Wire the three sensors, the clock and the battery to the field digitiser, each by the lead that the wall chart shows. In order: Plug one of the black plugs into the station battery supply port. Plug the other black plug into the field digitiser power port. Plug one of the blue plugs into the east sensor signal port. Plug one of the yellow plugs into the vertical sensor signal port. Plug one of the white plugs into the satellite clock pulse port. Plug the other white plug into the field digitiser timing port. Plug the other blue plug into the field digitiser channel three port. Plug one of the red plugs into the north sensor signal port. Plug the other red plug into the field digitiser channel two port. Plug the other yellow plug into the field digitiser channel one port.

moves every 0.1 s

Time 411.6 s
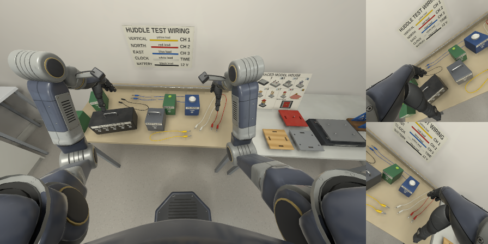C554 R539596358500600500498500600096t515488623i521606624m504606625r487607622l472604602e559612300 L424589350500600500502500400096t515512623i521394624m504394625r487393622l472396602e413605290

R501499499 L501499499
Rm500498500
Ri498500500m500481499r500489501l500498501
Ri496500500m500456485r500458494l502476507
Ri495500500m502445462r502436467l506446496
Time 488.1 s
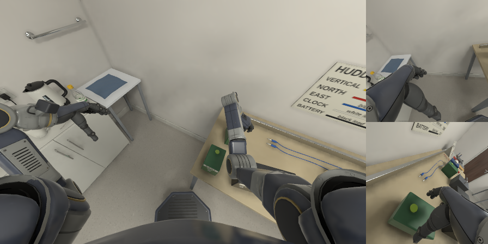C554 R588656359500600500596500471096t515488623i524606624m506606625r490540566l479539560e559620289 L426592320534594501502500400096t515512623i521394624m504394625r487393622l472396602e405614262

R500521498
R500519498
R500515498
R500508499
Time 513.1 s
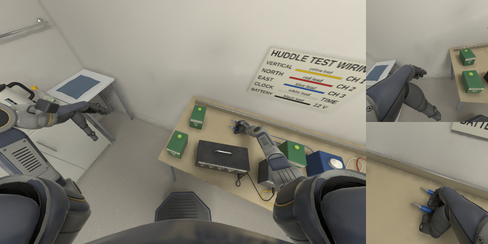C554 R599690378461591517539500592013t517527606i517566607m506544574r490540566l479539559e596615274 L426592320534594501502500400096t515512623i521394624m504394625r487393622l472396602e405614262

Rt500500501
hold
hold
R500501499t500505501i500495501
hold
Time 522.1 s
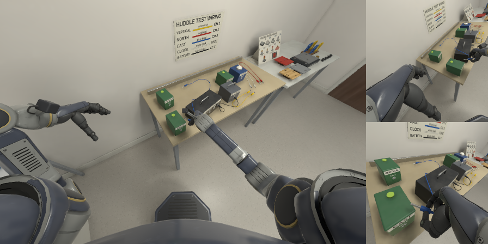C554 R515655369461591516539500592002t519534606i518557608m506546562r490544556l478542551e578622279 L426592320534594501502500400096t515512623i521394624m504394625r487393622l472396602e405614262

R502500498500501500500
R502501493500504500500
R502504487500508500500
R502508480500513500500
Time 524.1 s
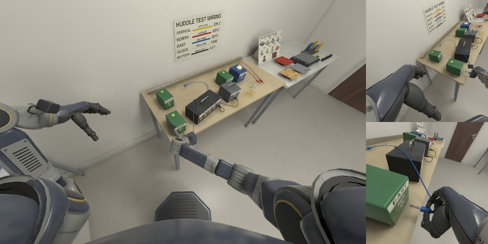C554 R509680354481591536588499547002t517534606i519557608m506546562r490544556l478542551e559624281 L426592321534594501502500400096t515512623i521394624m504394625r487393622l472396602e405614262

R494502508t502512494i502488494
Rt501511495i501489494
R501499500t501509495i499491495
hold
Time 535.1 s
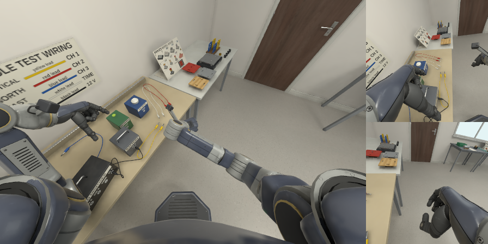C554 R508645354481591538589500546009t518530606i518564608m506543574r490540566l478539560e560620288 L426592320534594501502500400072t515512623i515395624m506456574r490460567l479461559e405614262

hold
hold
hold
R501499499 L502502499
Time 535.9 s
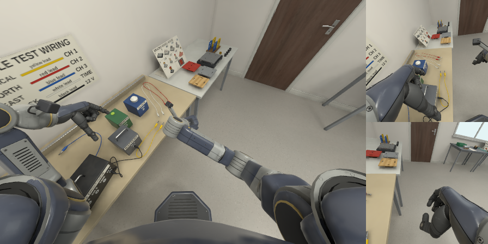C554 R508639355481591538589500545009t518530606i518564608m506543574r490540566l478539560e560618290 L426592321534594501502500400072t515512623i515395624m506456574r490460567l479461559e405613262

Re498513508 L501517499e500518501
Re498512508 L501517499e500518501
R501500499e498512508 L501516498e500517501
Re498510507 L502514498e499515501
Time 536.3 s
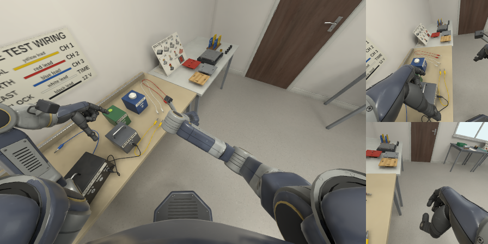C554 R508632355481591538589500546009t518530606i518564608m506543574r490540566l478539560e559616294 L426592320534594501502500400072t515512623i515395624m506456574r490460567l479461559e406613262

Re498508506 L502510499e499511501
R501500499 L501507499e500507500
Le500504500
hold
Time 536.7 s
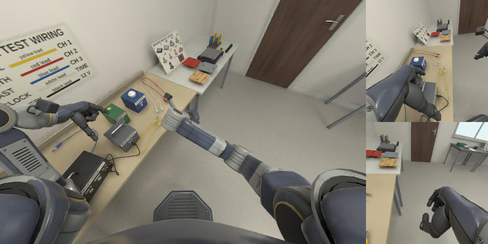C554 R508629355481591538589500546009t518530606i518564608m506543574r490540566l478539560e558616295 L426592320534594501502500400072t515512623i515395624m506456574r490460567l479461559e405614262

hold
hold
R501500499
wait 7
R502499498 L502501500t500499500i500502501
R509496496500496500500 L505506503500497500500t500491502i500510502e502503495
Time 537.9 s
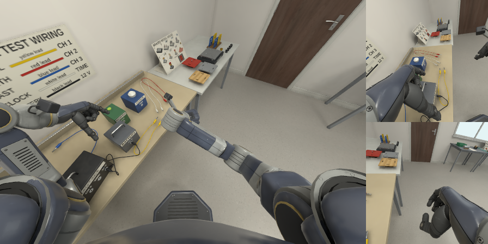C554 R508629354480591537589500546009t518530606i518564608m506543574r490540566l478539560e558616295 L427593321534594501502500400070t515511623i515395624m506456574r490460567l479461559e406614262

R518492492500492500500 L509512507500493501500t500489501i500511501e503505489
R528487487499488500500 L514521513500488502500t500492502i500508502e506507483
R538483483499484499500 L518529518500485501500t500485502i500513502m500500498r500499498l500499499e510510482
R545480480499480499500 L522536523500481501500t500496500i500504500m500500501r500500499l500499500e522516489
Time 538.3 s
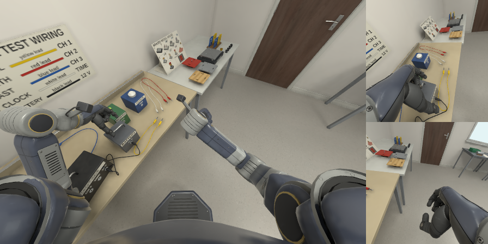C554 R522622348474591531577500564009t518530606i518564608m506543574r490540566l478539560e570620287 L432604328532595506522499402048t515497626i515411627m506456573r490460566l479461559e408617256

R550478478498477499500 L525541527500478502500t500500499i500499499m500500501e533520496
R552476478498476498500 L526542528500478503500t500504498i500496498r500500501l500500501
R552476478499476498500e524505462 L526543528500478503500t500502500i500499500
R552476478500477498500e523500468 L526544528500477502500t500486500i501515500m500500498r500500499l500500499e532513505
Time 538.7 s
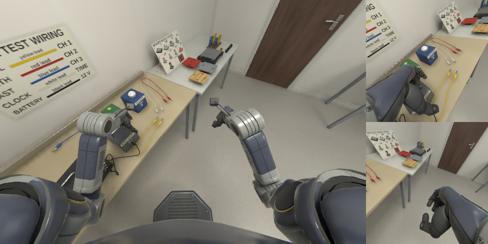C554 R544612338466592518548500588009t518530606i518564608m506543574r490540566l478539560e582624269 L443623342525596515553499415051t515499625i515409626m506456574r490460566l479461560e422625255

R551476477500477498500 L525544528500477502500t500498500i500501500m500501500r499500500l500501500
R551477477499476498500 L525544528499478502500t500490500i500509500m500500499r500500499l500500499
R549478478499476498500 L525544529499478502500t499506499i499493499m500500501r500500501l500500501
R543479481499479498500e536479487 L525543529499477502500
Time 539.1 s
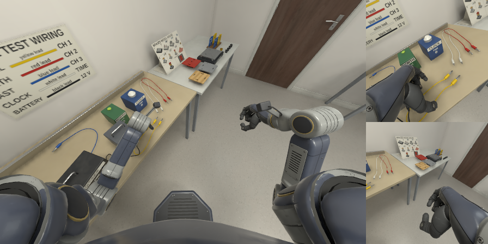C554 R566602329465593506515499599009t518530606i518564608m506543574r490540566l478539560e593620260 L454643355517597520578500438042t515493625i515414626m506456574r490460566l478461559e428626264

R536482484499483498500e539475483 L524541528499478501500
R526487487500487499500e530479483 L521536524500481501500t500502500
R515492491500492500500e520485486 L517529519500484500500
R506496495500496500500e510491493 L511521513499488500500
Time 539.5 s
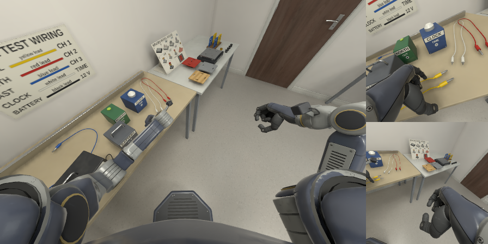C554 R576597324466594500498500600009t518530606i518564608m506543574r490540566l478539560e606611253 L462658365509597523592500461048t515497624i515410625m506456574r490460566l478461560e433621281

L507513508500493500500
L503506503500497499500
hold
L498499499500500500500
hold
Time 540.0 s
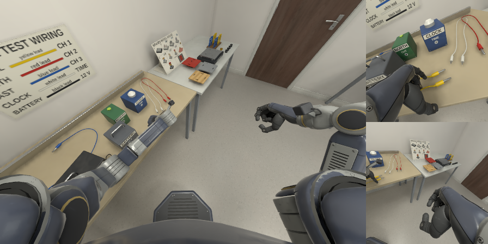C554 R576597324466594500498499600009t518530606i518564608m506543574r490540566l478539560e607611252 L464661367508597522594500466048t515497624i515410625m506456574r490460566l478461560e436620285

hold
hold
R498499499
L498500499
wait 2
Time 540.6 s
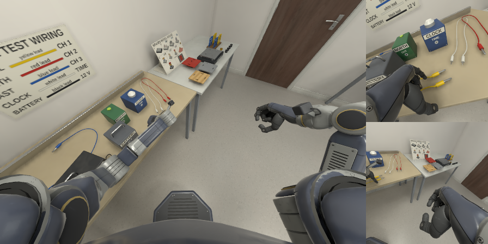C554 R576597324466594500498500600009t518530606i518564608m506543574r490540566l478539560e607611252 L463661367508597522594500466048t515497624i515410625m506456574r490460566l478461560e436620285

hold
L503503506500500498500
L506507513499500497500
L508509516499501496500
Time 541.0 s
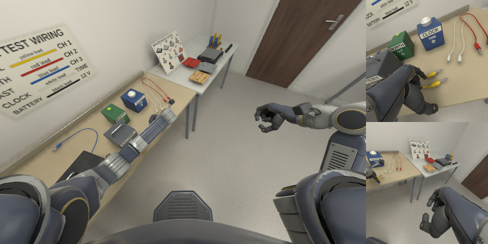C554 R576597324466594500498499600009t518530606i518564608m506543574r490540566l478539560e607611253 L465663370510597522594498466048t515497624i515410625m506456574r490460566l478461560e437619288

R499500499 L507510515499501496500
L504511509499500497500
L501511503
L496509501
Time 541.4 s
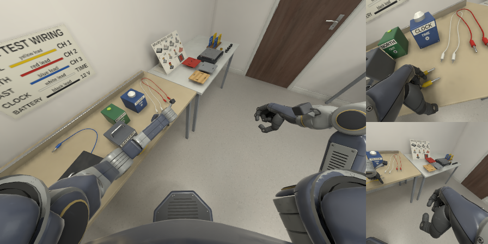C554 R576597324466594500498500600009t518530606i518564608m506543574r490540566l478539560e606611252 L467668375514597520593493465048t515497624i515410625m506456574r490460566l478461560e439617291

L492506501
L489503502
L488501503
L488501503e494498501
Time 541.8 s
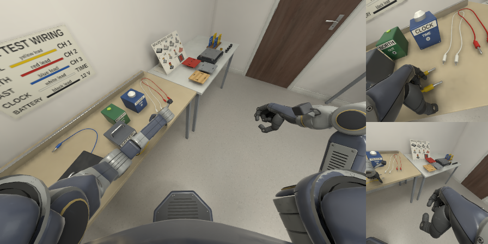C554 R576597324466594500498499600009t518530606i518564608m506543574r490540566l478539560e606611252 L463669377514597521593494465048t515497624i515411625m506456574r490460566l478461560e438617290

L490501503i500498500e494497502
L493501501
hold
Li500497500
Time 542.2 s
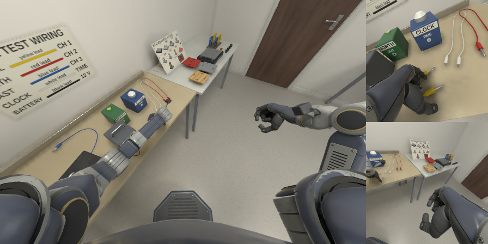C554 R576597324466594500498500600009t518530606i518564608m506543574r490540566l478539560e606611252 L461669377514597521593494465048t515497624i515411625m506456574r490460566l478461560e436616291

hold
hold
hold
L500501499500500500500t501496496i500507489
Lt502490488i501511482
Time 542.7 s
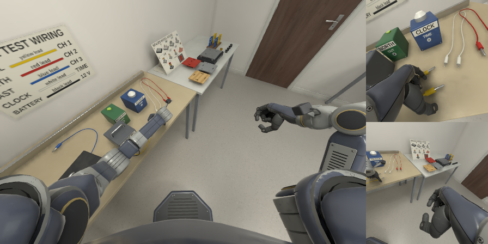C554 R576597324466594500498500600009t518530606i518564608m506543574r490540566l478539560e606611252 L461670377514597521594494465046t515495624i515412624m506456574r490460566l478461560e436616291

L501500499500500501500t501489483i501511484
L501499498501500501500t500491486i501509492
L501499498501500501500t500491492i501511498
L500500498501500502500t501490497i501505499
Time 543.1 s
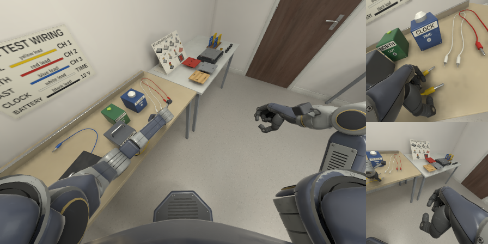C554 R576597324466594500498500600009t518530606i518564608m506543574r490540566l478539560e606611252 L461670377512597522594496465023t516481607i517429608m506456574r490460566l478461560e437616290

L500500499t501495499i501505500
L500500499500500501500i500503500
L500499499500500501500
L500500498501500501500t499500500i500502500
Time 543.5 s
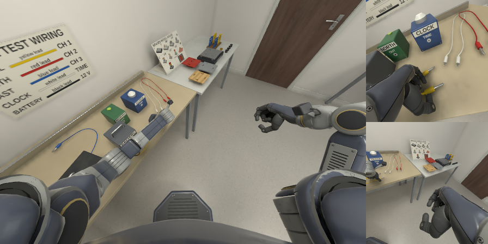C554 R576597324466594500498500600009t518530606i518564608m506543574r490540566l478539560e606611252 L462670377510597522594498465017t517477606i517433608m506456574r490460566l478461560e438616291

L501500498501500501500t500496500
L501500499501500502500t500499500i500502500
R499499499 L500503499t500494499i501507498m500500498r500500498l501500498
L499507499t500499500i500501500m500501500r500500499l501500500
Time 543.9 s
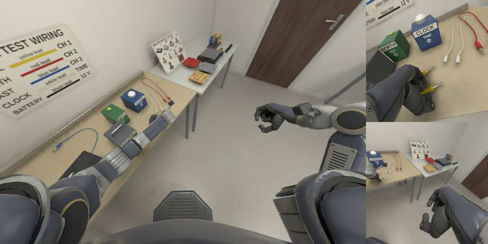C554 R576597324466594500498500600009t518530606i518564608m506543574r490540566l478539560e606611252 L462671377508597523594501465011t517473606i518437607m506456573r490460566l479461559e438616291

L499508499t501495498i501504498m500500498r500500498l500500498
L499508499t500500501i499496501m500500501r500500501l500500501
L500507499
L500505499t500502501i499497501
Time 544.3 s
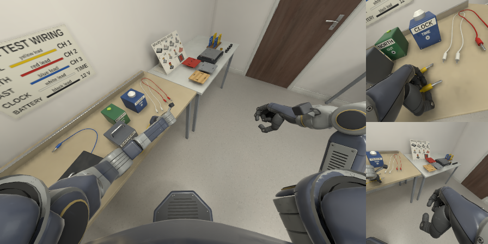C554 R576597324466594500498500600009t518530606i518564608m506543574r490540566l478539560e606611252 L462674377508597523594501465011t517472606i517434608m506457574r490460566l479461560e439617291

L499502499
hold
hold
Lt500496501i500505500
hold
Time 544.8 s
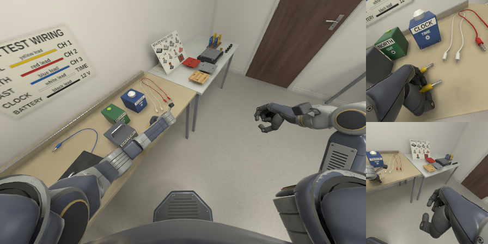C554 R576597324466594500498499600009t518530606i518564608m506543574r490540566l478539560e606611253 L462675377508597523594500465010t517471606i518436608m506457574r490460566l479461560e439617291

hold
Lt500497500i501505500
L498501499i501505500
Lt500498500i501505500
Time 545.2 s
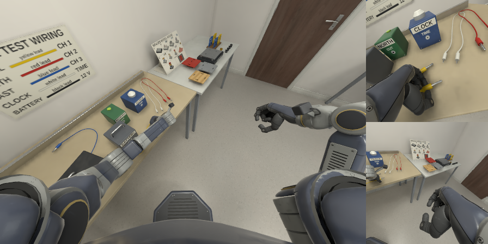C554 R576597324466594500498500600009t518530606i518564608m506543574r490540566l478539560e606611253 L462675377508597523594501465004t518468606i519441608m506457574r490460566l479461560e439617291

Lt500502500i500501500
Lt500498499i500503498m500500499r500500499l500500499
Lt501494497i501505496m500500497r500500497l500500497
Lt501491497i501507496l501500497
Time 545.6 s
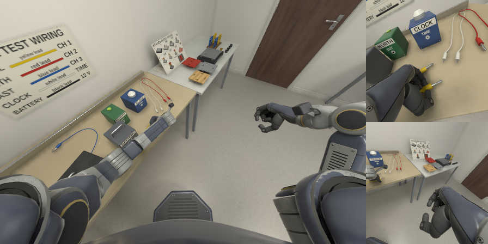C554 R576597324466594500498500600009t518530606i518564608m506543574r490540566l478539560e606611252 L462675377508597523594501465002t518466605i519442607m506457572r490460564l478461558e439617291

Lm500500497r500500497
L499499499m500500497r500500497l501499498
L499497499t500493497i501508497m500500497l501500498
L499494499t500496498i501506498m500500497r500500497l500500498
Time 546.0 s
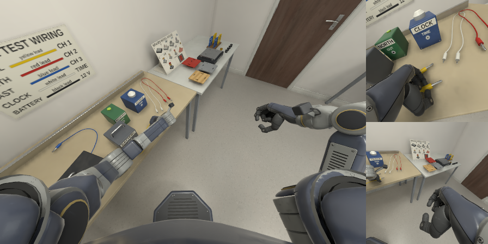C554 R576597324466594500498500600009t518530606i518564608m506543574r490540566l478539560e606611252 L462674377508597523594501465001t518466605i518442607m506457569r490460561l479460556e439617290

L499492499t500498499i501504499m500500497r500500497l500500498
L499491499m500500497l500500498
L500487499m500500497r500499498l500499498
L500483499m500499498
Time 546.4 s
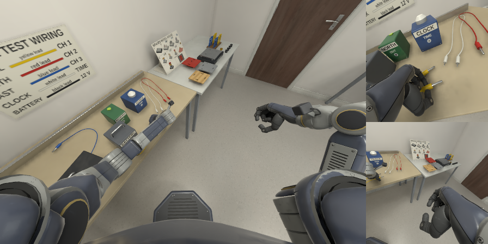C554 R576597324466594500498500600009t518530606i518564608m506543574r490540566l478539560e606611252 L462669377508597523594501465002t518466606i519442608m506457565r490460558l479460553e438617290

L499483499
L499487499m500499499r499499499l500499499
L499493499
hold
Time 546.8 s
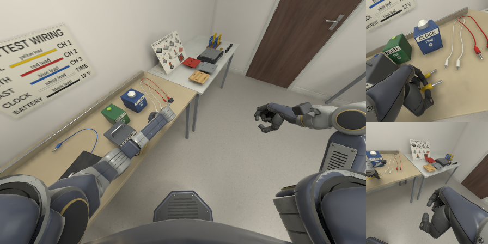C554 R576597324466594500498500600009t518530606i518564608m506543574r490540566l478539560e606611252 L462665376508597523594501465002t518466606i519442608m506455564r490458557l478458552e438616291

Lr500498499
hold
L500498499t500497498i500505497
L499490500502502499500t500494497i501508496
L497480500504505498500i501508495e489501495
L496468499507507497500t501492496i502509495e484503490
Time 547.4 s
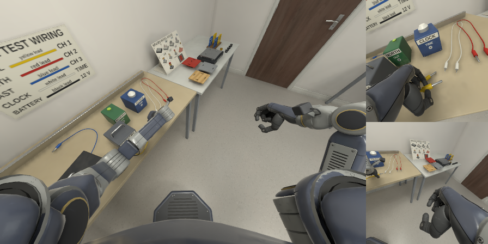C554 R576597324466594500498500600009t518530606i518564608m506543574r490540566l478539560e606611252 L461660377510596526592500462002t518466606i518442608m506455563r490457557l478458552e435617289

L495457499509509495500r500500499l500500499e483505486
L494447500511511494500t501491496i502510495m500500499e483504485
L493441500512512493500t501489495i502511494e483502486
L494440500512513492500t501487494i502513493e484500489
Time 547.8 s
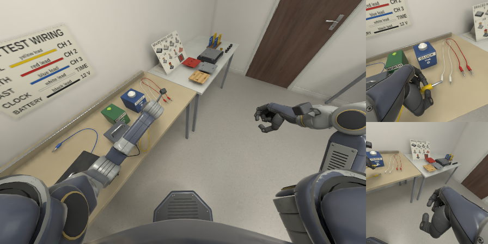C554 R576597324466594500498500600009t518530606i518564608m506543574r490540566l478539560e607611252 L460641378521591536586500449002t518466606i519443608m506455563r490457556l478458551e428618283

L493440501512513492500t502486493i503514492e485497494
L493439501511512491500i502513492e485494500
L494439501510511491500t502488494i501511493e484490506
L494439501508511492500t501492496i501508496e484485511
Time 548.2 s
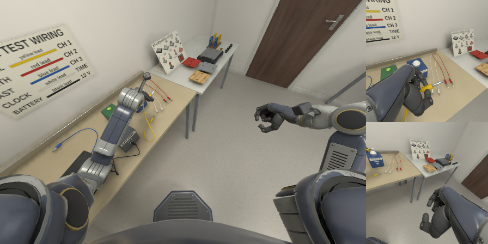C554 R576597324466594500498500600009t518530606i518564608m506543574r490540566l478539560e607611252 L458610379543578546574500432001t517466606i518443608m506455563r490457556l478458551e421616283

L493439500507510493500e484481515
L494439500507509493500e484478518
L494440501506508493500e485475520
L494439501505508493500e486472521
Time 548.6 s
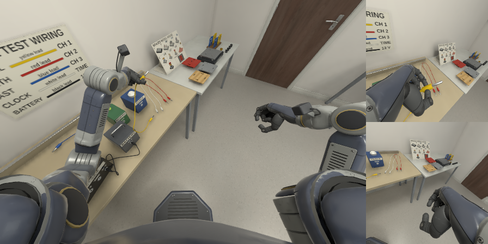C554 R576597324466594500498500600009t518530606i518564608m506543574r490540566l478539560e607611252 L456583379557568546563500423002t517466606i518443608m506455563r490457556l478458551e414606290

L494439500505508493500i502508495e488470521
L494439500505508493500t501490495i502510494e491469521
L494439500505506493500t502488494i503512493e492467520
L494439500505504493500t502489495i502511494e494465519
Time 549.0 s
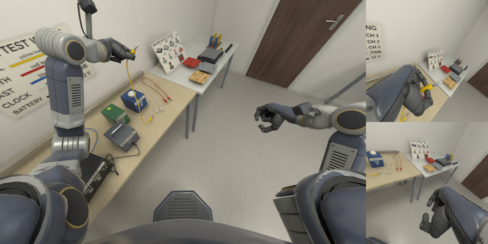C554 R576597324466594500498500600009t518530606i518564608m506543574r490540566l478539560e607611252 L454558380567559544555500416001t517466606i518443608m506455563r490457556l478458551e409592300

L495439500505503493500t502491495i502509495e497464518
L495439500504502493500t501492496e499463517
L494439500504500492500i502508496e500462515
L494439500505499492500e500461512
